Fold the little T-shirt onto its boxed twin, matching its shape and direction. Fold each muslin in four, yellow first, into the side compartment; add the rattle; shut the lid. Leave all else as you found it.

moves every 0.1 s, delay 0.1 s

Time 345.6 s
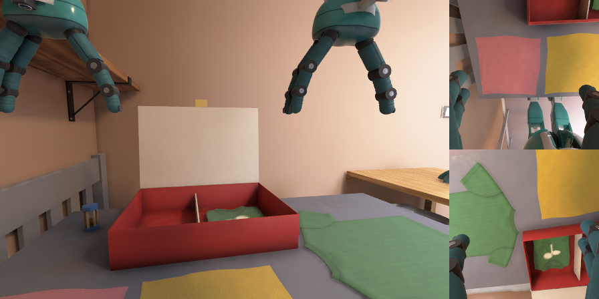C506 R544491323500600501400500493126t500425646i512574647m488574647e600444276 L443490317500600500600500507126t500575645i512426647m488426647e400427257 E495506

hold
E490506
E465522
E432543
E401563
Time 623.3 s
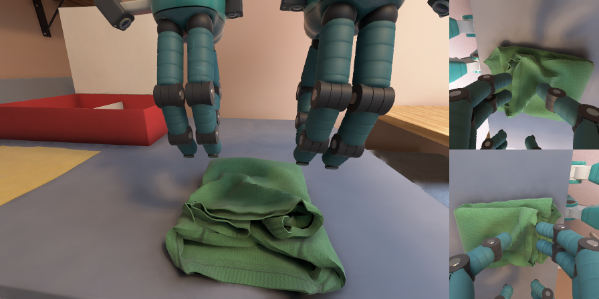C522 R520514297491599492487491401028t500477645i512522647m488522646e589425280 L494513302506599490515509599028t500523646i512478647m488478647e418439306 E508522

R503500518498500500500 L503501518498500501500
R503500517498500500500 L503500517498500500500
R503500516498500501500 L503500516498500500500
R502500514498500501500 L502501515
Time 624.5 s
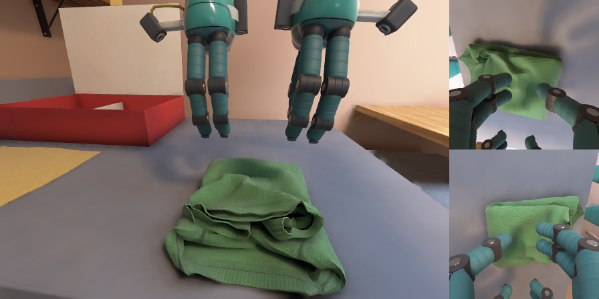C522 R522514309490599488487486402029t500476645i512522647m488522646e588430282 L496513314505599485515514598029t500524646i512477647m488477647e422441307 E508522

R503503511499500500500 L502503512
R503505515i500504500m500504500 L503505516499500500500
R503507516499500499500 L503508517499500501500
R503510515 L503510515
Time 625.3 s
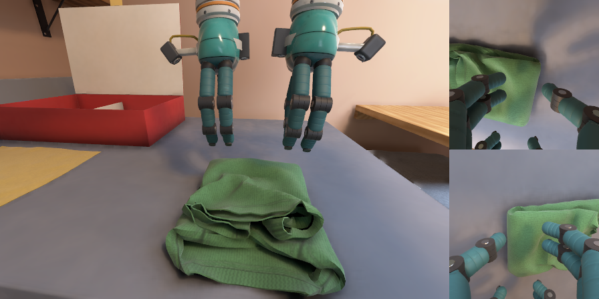C522 R524522319491598485487484402042t500470645i512529647m488529646e585437287 L498521325504598483515517598041t500530646i512471647m488471647e427448310 E508522

R500513502 L501512502
R500508501 L500508501
hold
L500500500
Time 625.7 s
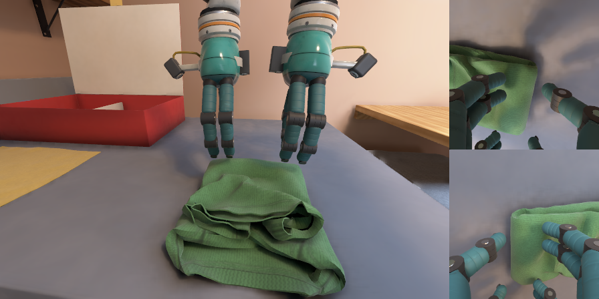C522 R524525320491598485487484402042t500470645i512529647m488529646e584439288 L498525325505598483515516598041t500530646i512471647m488471647e428450310 E508522

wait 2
R500503500 L500503500
R500507499 L500506500
R500510499 L501510499501500500500
R499511499 L501511499
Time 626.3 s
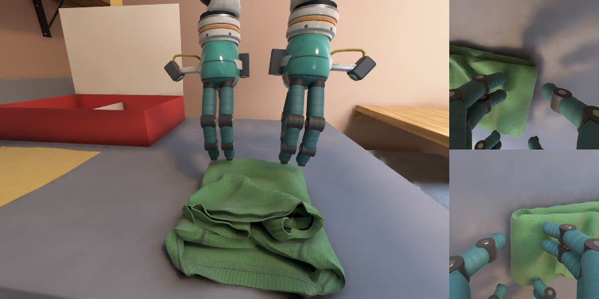C522 R524527319491599485487484402042t500470645i512529647m488529646e584440288 L498527325505598483515516598041t500530646i512471647m488471647e428451311 E508522

R499512499 L501512499
R499512499 L501511500
R499510500 L501510500
R499508500 L500508499
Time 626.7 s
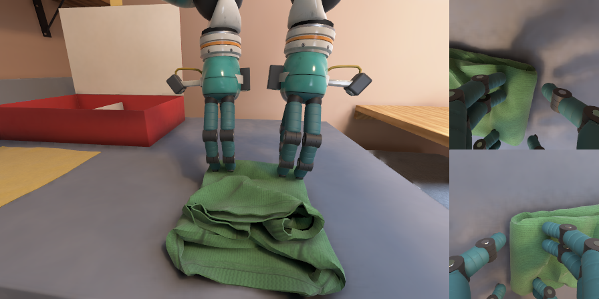C522 R523533319491599485487484402042t500470645i512529647m488529646e583443289 L499532325505599484515515598041t500530646i512471647m488471647e429454311 E508522

R500505499 L500505499
hold
hold
hold
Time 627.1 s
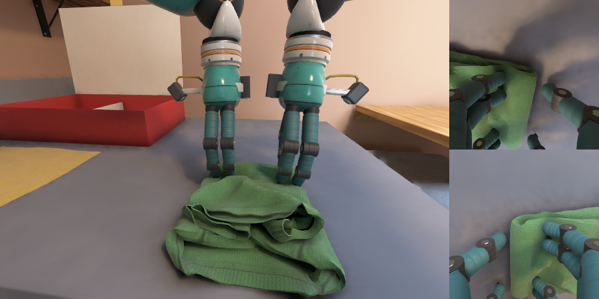C522 R523534319491599485487484402042t500470645i512529647m488529646e583443289 L499533325505599484515515598041t500530646i512471647m488471647e429454311 E508522

R500501500
R500502500 L500501500
R500503500 L500502500
R500503500 L500502500
R499503500 L500502500
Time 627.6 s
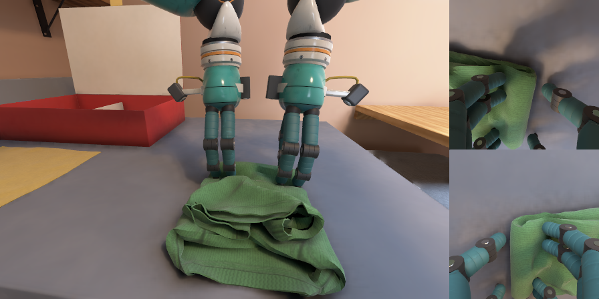C522 R523535319491598485487484402042t500470645i512529647m488529646e583444289 L499534325505599484515515598041t500530646i512471647m488471647e429455311 E508522

R499503500 L500502500
R500503500 L500502499
R500503499 L500502499
R500503499 L500502500
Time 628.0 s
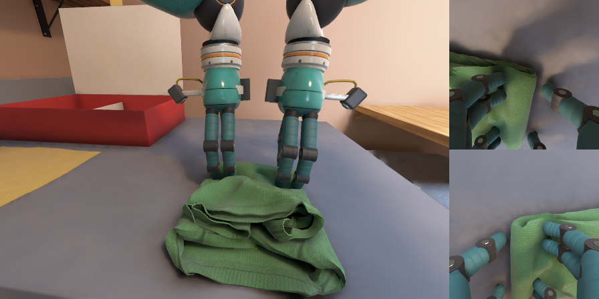C522 R523536319491599486487484402042t500470645i512529647m488529646e583444290 L499534324505599484515515598041t500530646i512471647m488471647e429455311 E508522

R500503499500499500500 L500502500
Rt500502500i500498500m500499500 L500503499t500498500i500501500m500502500
R500503498t500507499i500494499m500495499 Lt500494499i500504500m500505499
R500502497t500513497i500490498m500490498 L500502498t500488497i500508498m500509498
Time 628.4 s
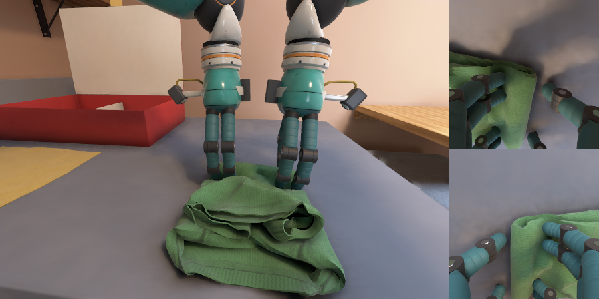C522 R523536319491599486488485402041t500471645i512529647m488529646e583444290 L499534325505599484515515598040t500529646i512471646m488472647e429455311 E508522

R500502497t500520494i500484496m500484496 L499502498t500481494i500514496m500515496
R500501498t500518494i500484496m500484496 L499501499t500484494i500514496m500514496
Rt500514495i500486496m500487496 L499502499t500489497i500511498
R500501498t500507499i500492499m500492499 L500502498i500507499m500507499
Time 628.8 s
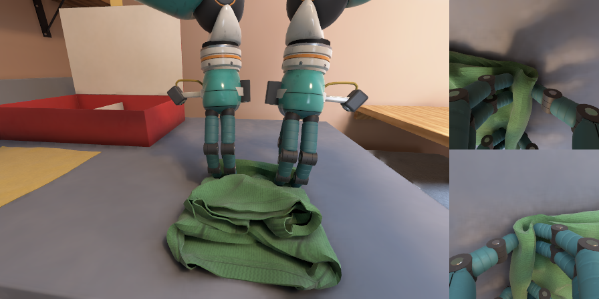C522 R523536318491599486488485402007t500490640i512514643m488514643e583444290 L499534324505599484515515598011t500512640i512483643m488484644e429455311 E508522

R500502498t500501502i500497501m500497501 Lt500499501i500503500m500504500
R500502498t500499502i500499501m500499501 L500502498i500503501
R500502498t500499502i500500501m500500501 L499502498t500500501i500502501m500503500
R499502497t500499501m500500501 L499502498t500495499i500505500m500506499
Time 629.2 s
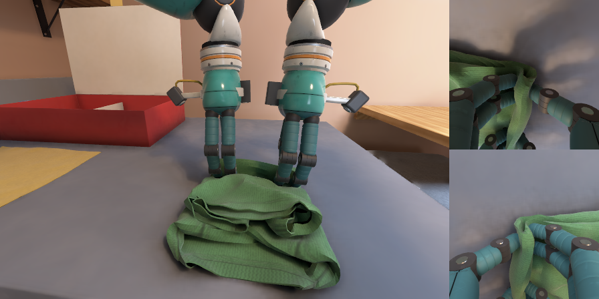C522 R523536317491599486488485402007t500488643i512512644m488512644e583444290 L499535323505599484515515598009t500512642i512486644m488486644e428455311 E508522

Rt500498501i500501501m500501501 L499503497i500505499
R500503497t500502500i500499501m500499501 L499503497500501500500t500488496i500509497m500510497
Rt500503499i500498500m500498500 L499502498i500509497m500510497
R500502498t500509497i500494499m500494499 L499502498t500486494i500512496m500513495
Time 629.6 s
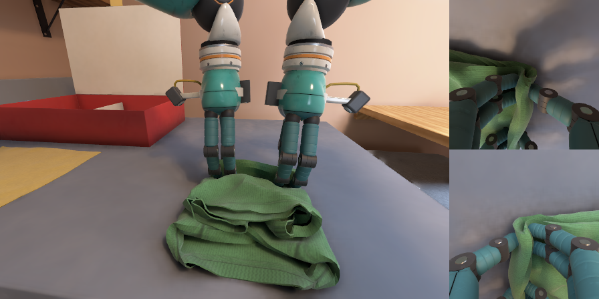C522 R523536316491599486488485402007t500487643i512511645m488512644e583444289 L499534322505599484515515598005t500510642i512487644m488487645e428455311 E508522

R500502497t500514494i500490497m500490497 L499503498m500514495
R500502497t500517492i500488495m500488495 L499503498t500485493i500513496
R500503497t500518492i500487495m500487495 L499502497i500513495m500514495
R500503497t500518491 L499502497m500515494
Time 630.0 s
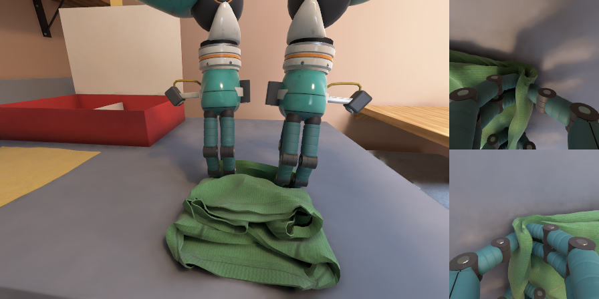C522 R523536316491599486488485402003t500489643i512509644m488510644e584444289 L499534321505599484516515598005t500509642i512488645m488488645e428454311 E508522

R500502497 L499503497i500513495
R500502497m500487495 L499503497t500484492
R500503497i500487494 L499502497
hold
